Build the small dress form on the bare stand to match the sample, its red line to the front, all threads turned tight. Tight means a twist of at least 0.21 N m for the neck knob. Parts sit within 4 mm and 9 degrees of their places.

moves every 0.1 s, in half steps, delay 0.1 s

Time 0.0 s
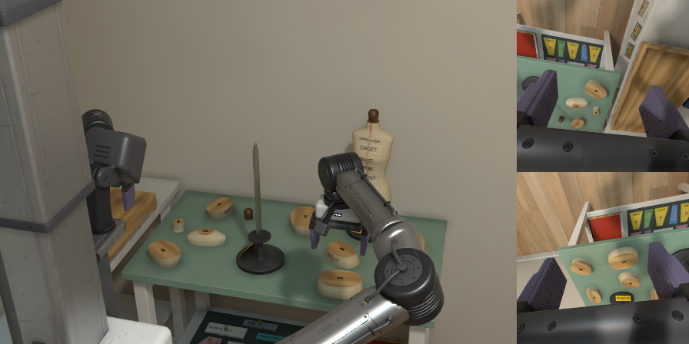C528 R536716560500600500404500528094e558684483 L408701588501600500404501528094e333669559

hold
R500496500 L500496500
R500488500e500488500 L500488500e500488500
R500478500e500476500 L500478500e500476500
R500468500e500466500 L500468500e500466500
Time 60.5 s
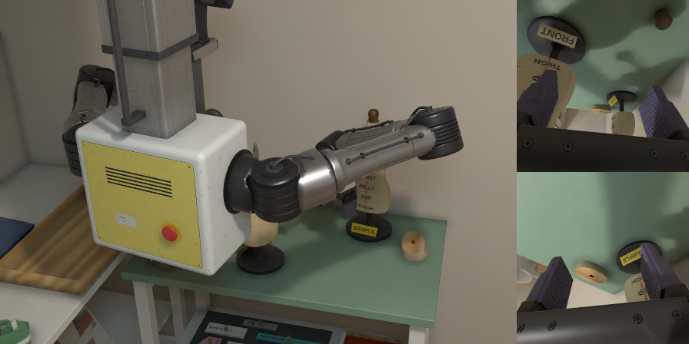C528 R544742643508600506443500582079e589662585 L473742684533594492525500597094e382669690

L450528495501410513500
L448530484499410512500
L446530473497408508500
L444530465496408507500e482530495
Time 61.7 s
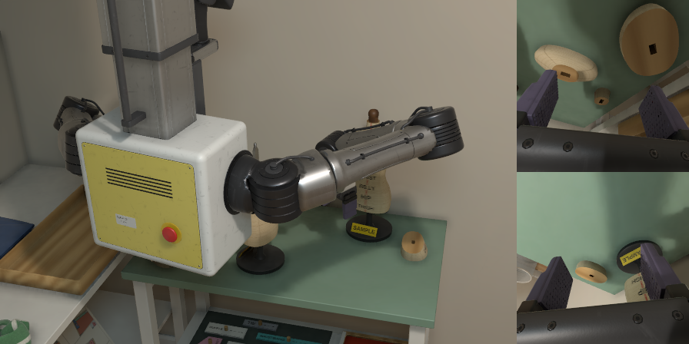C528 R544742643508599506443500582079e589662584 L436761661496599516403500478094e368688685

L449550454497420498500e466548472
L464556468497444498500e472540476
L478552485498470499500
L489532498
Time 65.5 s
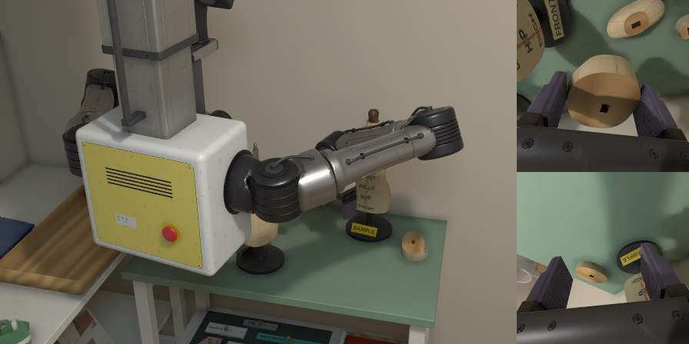C528 R544742643508599506443500582079e589662585 L468737676505600504431500572076e389670691

L544442518500578500500
L539442514500576500500e524468500
L534440511501576498500e523468499
L528440509501578498500e518472498
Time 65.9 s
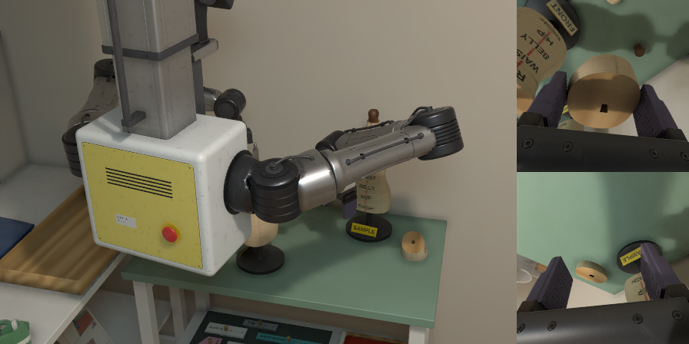C528 R544742643508599506443500582079e589662585 L478725679507600501483500598076e396664691

L524440504500578500500e518478498
L519442501498578499500e514480497
L514440497499578497500e509478497
L511440495499578497500e509480497
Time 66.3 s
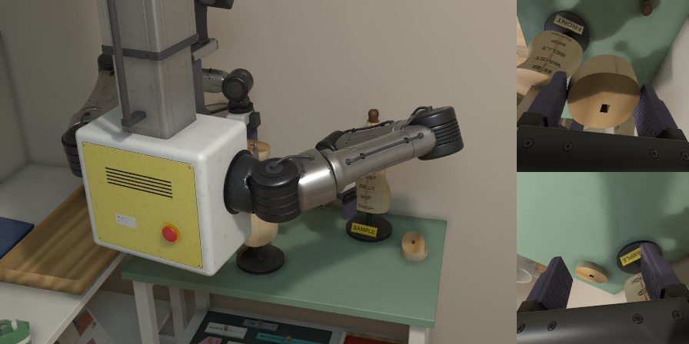C528 R544742643508599506443500582079e589662585 L483711680507600497540500591076e399658691

L508438491497578498500e509480497
L505438489497576498500
L502440489497576498500
L502440489496578499500
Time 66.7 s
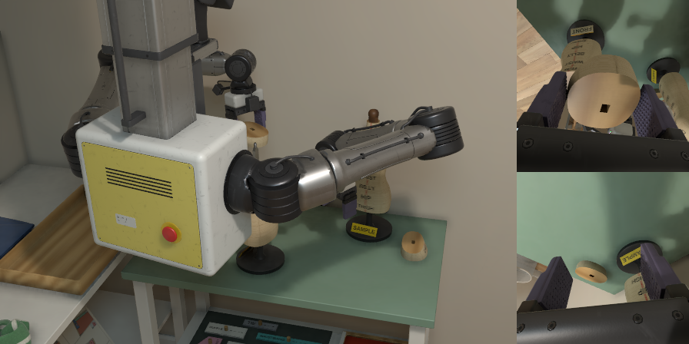C528 R544742643508599506443500582079e589662585 L485698679506599492584500554076e401654690

L503442485496578499500
L508448474497578501500e528480495
L512460457497576501500e536480493
L521478430497572501500e546488493
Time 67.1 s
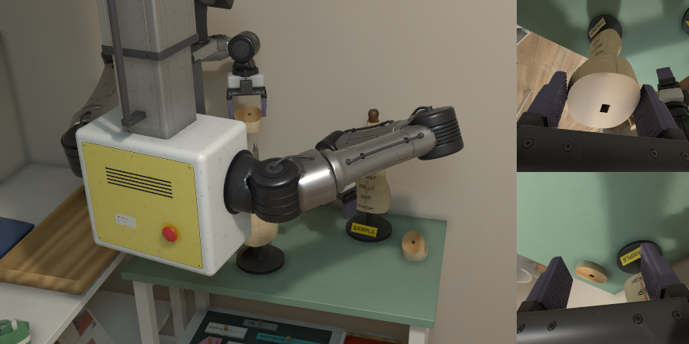C528 R544742643508599506443500582079e589662585 L486685675500599487600500498076e406651689

L528496413497564501500
L526504419500548500500
L520508439500532500500
L510506468498516499500
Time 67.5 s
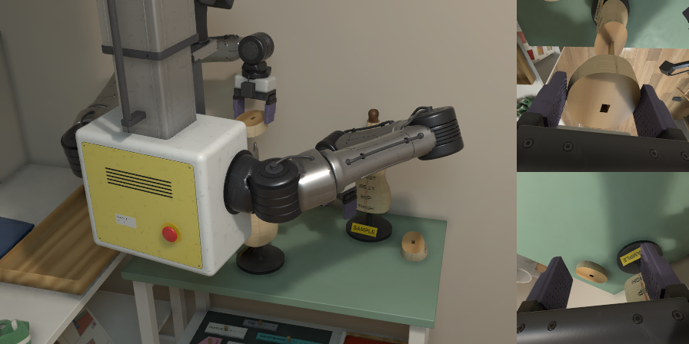C528 R544742643508599505443500582079e589662585 L491683658493599488588500452076e417650688

hold
hold
hold
L500512500499500502500
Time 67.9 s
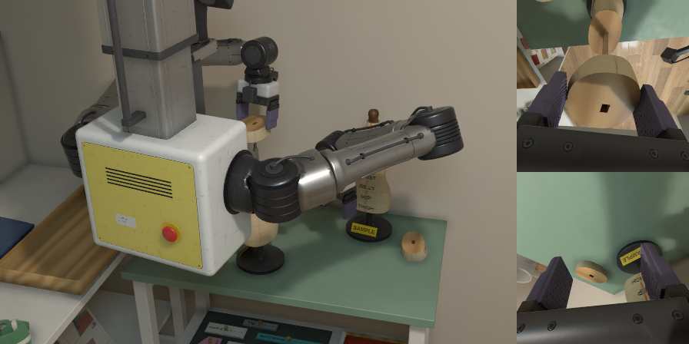C528 R544742643508599506443500582079e589662585 L492684654493599488584500446076e419650687

L498524499
L498526499499502502500
L500520500
L500518500
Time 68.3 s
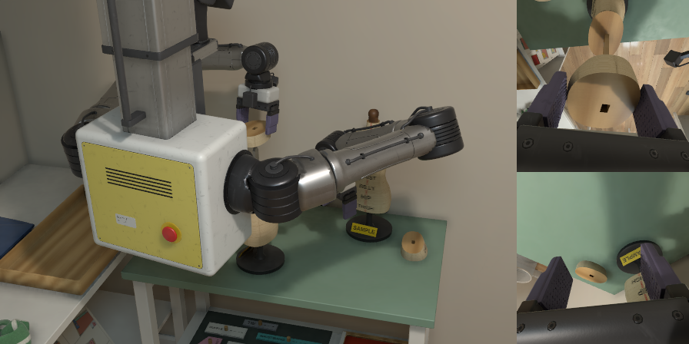C528 R544742643508600506443500582079e589662585 L492688654492599488584500446076e420653688

L500516500
L500510500
hold
hold
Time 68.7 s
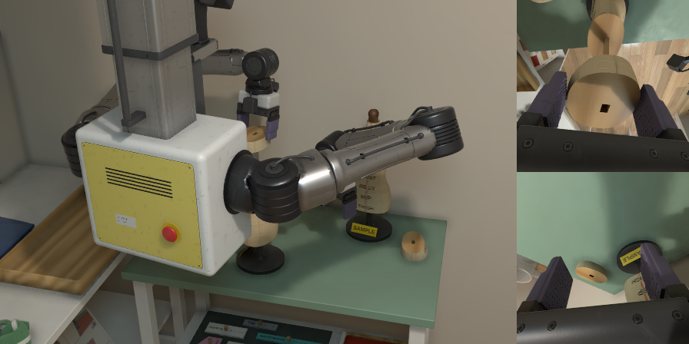C528 R544742643508600506443500582079e589662585 L492691654492599488584500445076e420655688

hold
L500512500e497498501
L499524502
L500530500
L500534500
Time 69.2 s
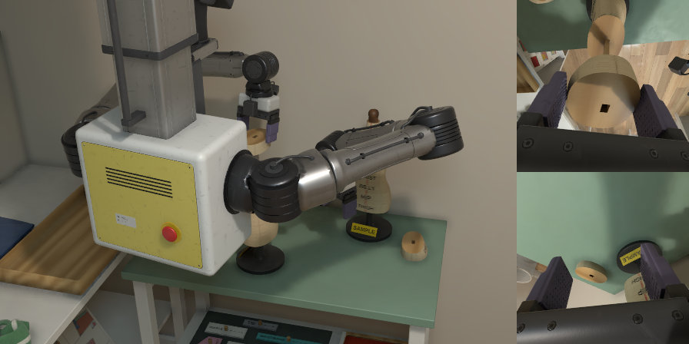C528 R544742643508600506443500582079e589662585 L492694654492599488584500445076e419655688

L500534500494500506500
L498532499482500512500
L498534496465500522500
L497538493451500532500
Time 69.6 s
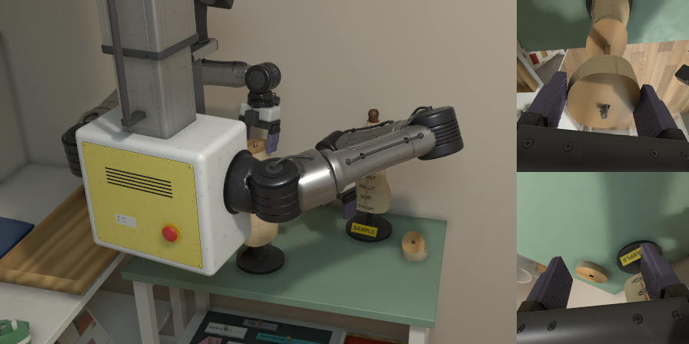C528 R544742643508600506443500582079e589662585 L492701654487597482584501445076e420661689

L496542492446500533500
L496548492451498530500e526564494
L497564493470498519500e513552495
L499572494489498505500
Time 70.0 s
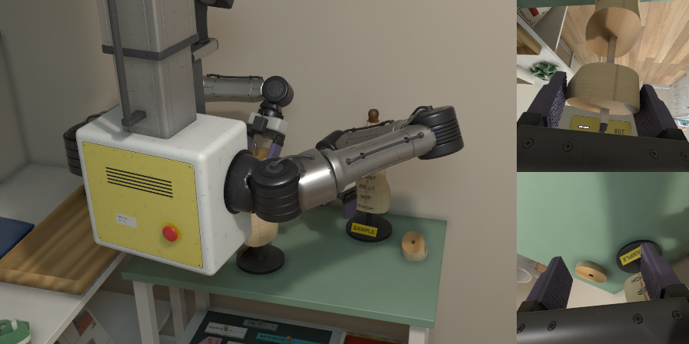C528 R544742643508599506443500582079e589662585 L491710653465579449583501445076e426674688

L501560496
L499546494499498497519
L499528494
hold
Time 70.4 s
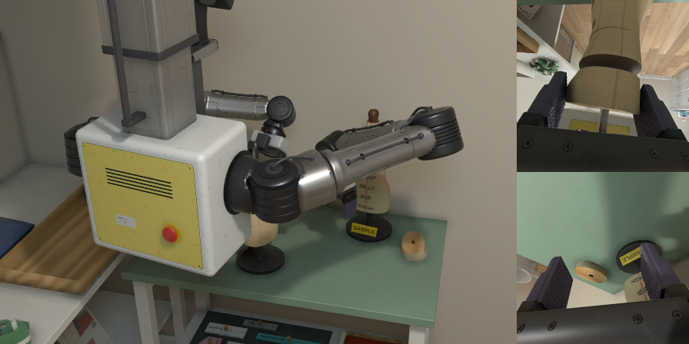C528 R544742643508599506443500582079e589662584 L491721653463575446583502445075e427681687

hold
L499504497
hold
hold
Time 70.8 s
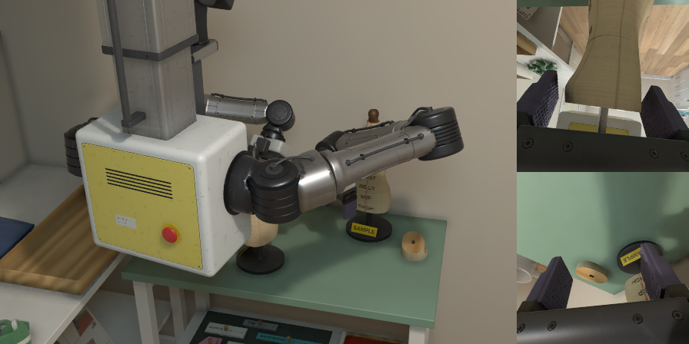C528 R544742643508600506443500582079e589662584 L491723652464575445584501445094e427683687

hold
hold
R531508494494474498510 L513480523500498500500
R566518489486448495500 L526464551504494498500
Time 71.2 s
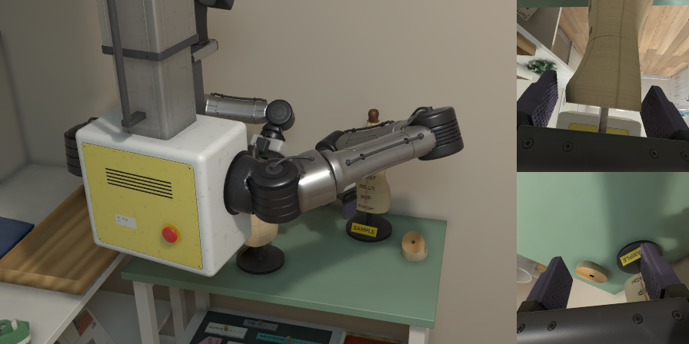C528 R544742643508600505441501581079e589662584 L491723653464576445584501446094e427683687

R593524483481432492500 L528486577514478493500e495472504
R604528486480426491500e514514468 L518522594525460488500e469484510
R605538501483434489500e510528478 L500550599533448486500e449498514
R606546519488450489500 L489564594538440490500e432504514
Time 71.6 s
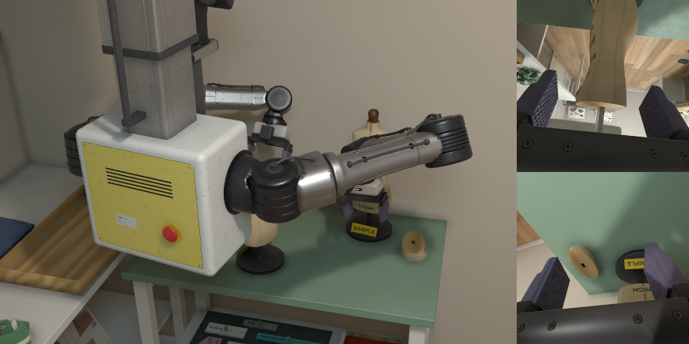C528 R565748640513599497410513541089e591663578 L496722671480584450594501465094e425678688

R598552540493470493500 L476564585541436494500
R589558553498486496500 L466558576538434497500
R577566554 L455552563536436500500
R565570547 L450544553533438505500
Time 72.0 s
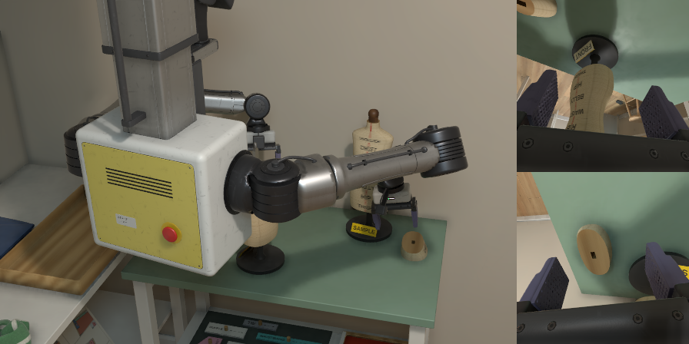C528 R586760649518598495404519522089e591671581 L490736689503596472599501513094e411679691

R545564530 L455532537527450506500e454486503
R526554515501500498500 L463522526520464506500
R512530508 L481510514509480504500
R503510502 L493504503
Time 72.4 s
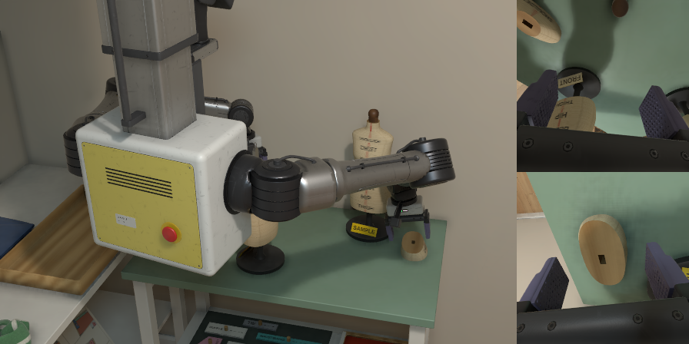C528 R595773654518598495404519522089e587681588 L481742696505599491589500545094e401678692

hold
hold
hold
hold
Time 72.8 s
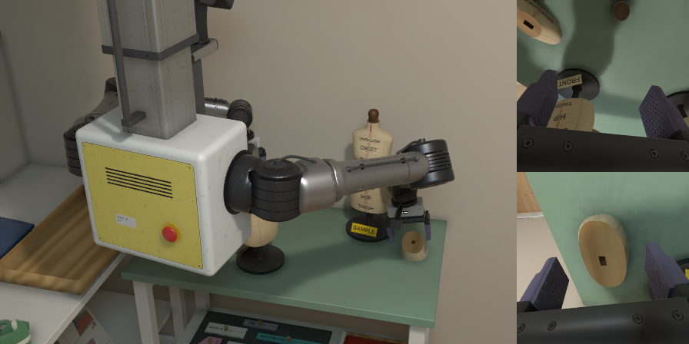C528 R595773654519598496404519522089e587682588 L481742696505599491589500546094e400678692

R504520501
R507542500e489522512
R507548497
R508540498500500500497
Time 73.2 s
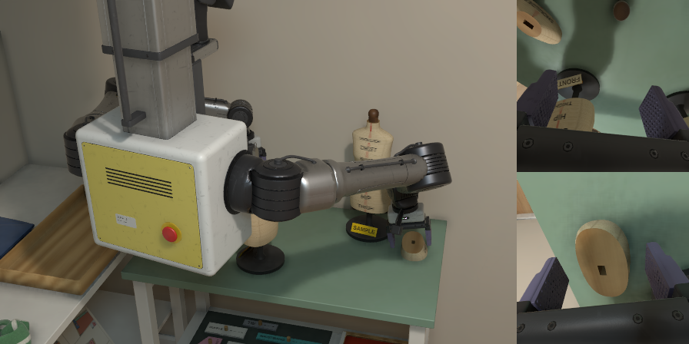C528 R596779654518598496404519522089e586685590 L481742696505599491589500546094e400678692

R506524499
hold
R502500501500500500497
hold
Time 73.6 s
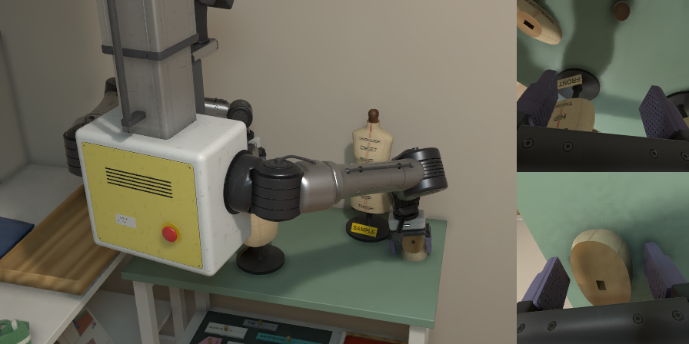C528 R596783654518598495404519522083e584689591 L481742696505599491589500546094e400678692

R500500500500500500497
hold
R500498500500500500497
hold
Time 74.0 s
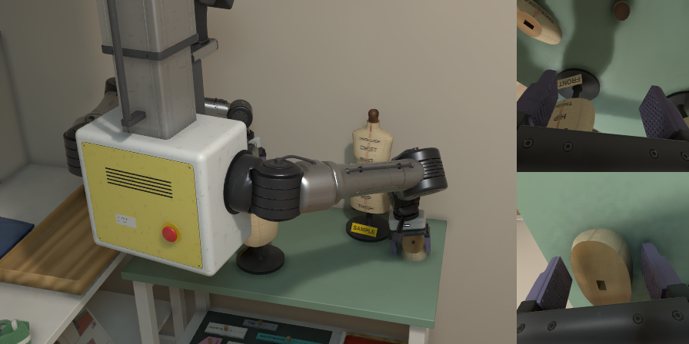C528 R597783654518598495404519522077e584689591 L481742696505599491589500546094e400678692

R500500500500500500497
hold
R500500500500500500497
hold
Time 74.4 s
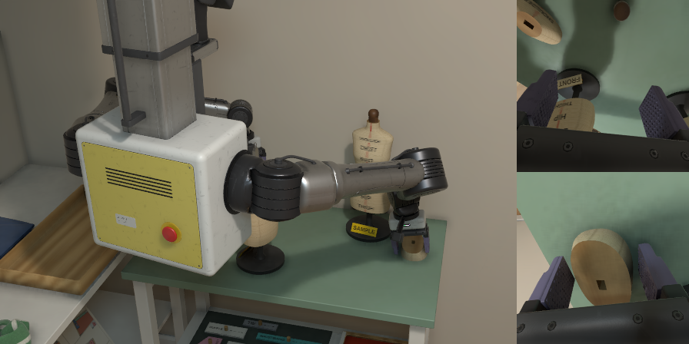C528 R597783654518598495404519522071e584689591 L481742696505599491589500546094e400678692

R500500500500500500497
R500500500
R500500500500500500497
hold
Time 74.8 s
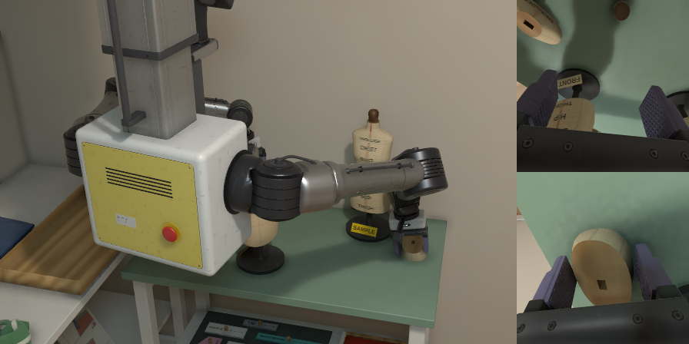C528 R597783654518598495404519522066e584689591 L481742696505599491589500546094e400678692

R500500500500500500497
hold
hold
R500494500
R497464498500496500500
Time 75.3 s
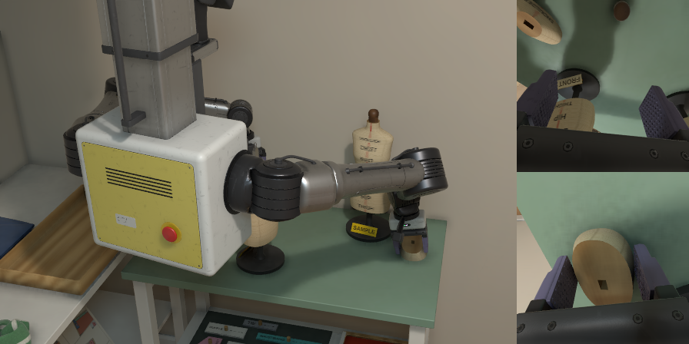C528 R597783654518598495404519522066e584689591 L481742696505599491589500546094e400678692

R492428494500490500500
R479402488497474501500e526428469 L502500501
R463394480494456501500
R449392472493442500500
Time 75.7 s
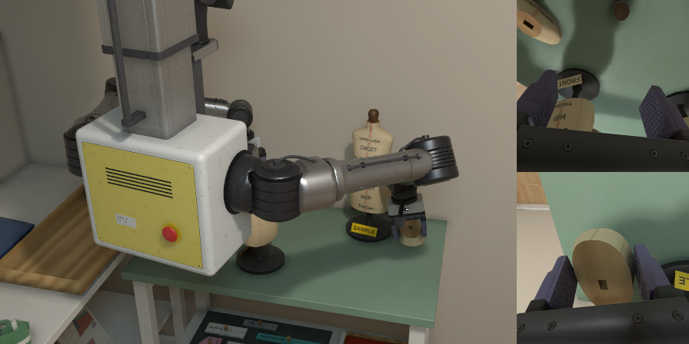C528 R593767652519598497402519508066e588679586 L481742696505599491589500546094e400678692

R440394467491432499500
R434392470491428499500e513430456
R430394475494426498500e506434466
R426396481494424498500e503444471
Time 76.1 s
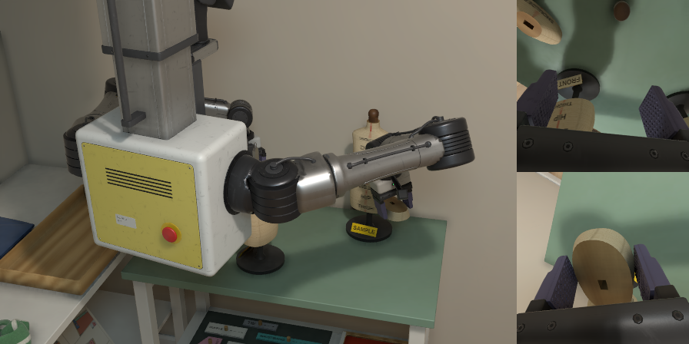C528 R580743646520598502411519459066e592664576 L481742696505599491589500546094e400678692

R422398483497422498500e499450477
R419402488498422499500e494452484
R414402495497422501500e491450492
R410406502499420502500e487454501
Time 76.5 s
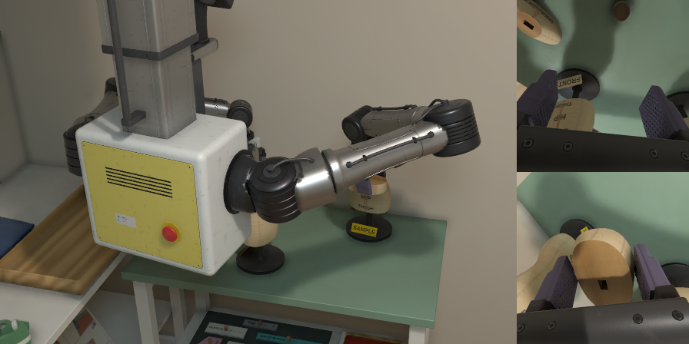C528 R563721643518598512449520416066e592652570 L481742696505599491589500546094e400678692

R405408505501418503500e486456507
R402414509499418504500e482460517
R399416514498418506500e478462529
R395420516497418508500e474464538
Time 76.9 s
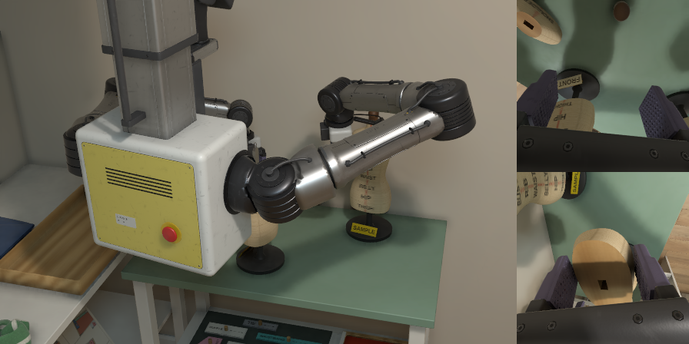C528 R543702644507598519505519402066e589642571 L481742696505599491589500546094e400678692

R393424519497418508500e469468549
R388434523497422508500e462474564
R381448526497426508500e453478577
R378474526497438505500e444486586
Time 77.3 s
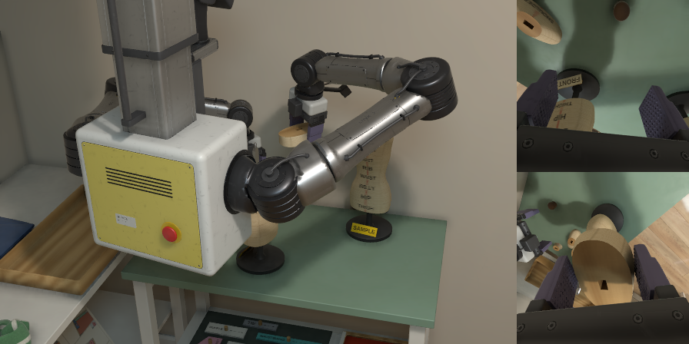C528 R519687649491598516558519421066e583635581 L481742696505599491589500546094e400678692

R382496524498450503500e439494587
R403506519499466502500
R431508513502478501500
R464506507502488501500
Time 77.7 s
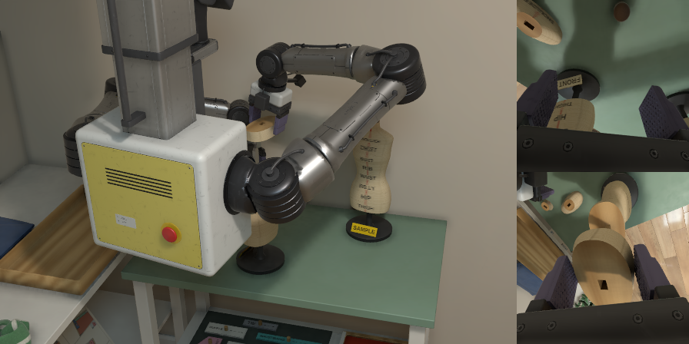C528 R496685653485598511581519444066e570633599 L481742696505599491589500546094e400678692

hold
hold
hold
R499512502500502500500
